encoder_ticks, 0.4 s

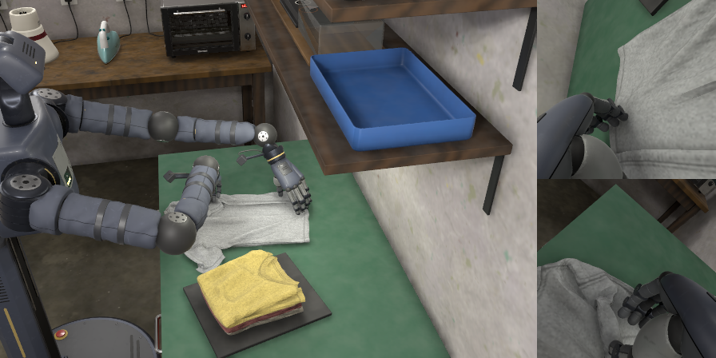R joints 77 20 -91 94 86 -49 -15, 475 74 836, 0 0 -100, 8 100 0, 27, tips 15 26 124, 21 68 125, 4 68 125, -12 68 122, -28 71 109. L joints 70 5 -54 31 75 -59 -60, 734 52 817, 17 8 -98, -34 94 2, 89, tips 15 5 125, 21 -98 126, 4 -99 125, -13 -99 121, -27 -99 105. Torso joints 633. Base. Camera 387 -1309 1856, 17 81 -56, 98 -22 -2
2924,2281,1011,3116,3028,1489,1878,27,15,26,124,21,68,125,4,68,125,-12,68,122,-28,71,109,2843,2099,1430,2404,2903,1375,1364,89,15,5,125,21,-98,126,4,-99,125,-13,-99,121,-27,-99,105,633,0,0,2048

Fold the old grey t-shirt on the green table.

2907,2284,1005,3109,3022,1500,1865,27,15,26,125,21,68,126,4,68,125,-13,69,122,-28,71,109,2845,2096,1430,2397,2903,1376,1361,72,15,-6,126,21,-94,127,4,-95,125,-13,-94,121,-27,-95,107,633,0,0,2048
